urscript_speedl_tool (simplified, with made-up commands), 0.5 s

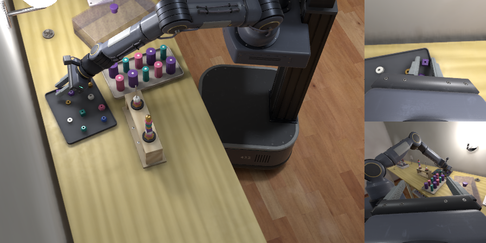R 115 1237 1527, -39 10 -92, -92 6 39, 110. L -379 1505 1092, -73 67 -14, -19 0 98, 28. Base. Camera 1537, 3 84 54, 100 -3 0

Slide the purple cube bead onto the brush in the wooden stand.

right: speedl(in_tool([0.000, 0.000, 0.000, 0.00, 0.00, 0.00]), a=5)
right: rq_move(0)
left: speedl(in_tool([-0.001, 0.000, 0.006, 0.00, 0.00, 0.00]), a=5)
left: rq_move(223)
set_base([0.000, 0.000, 0.000])
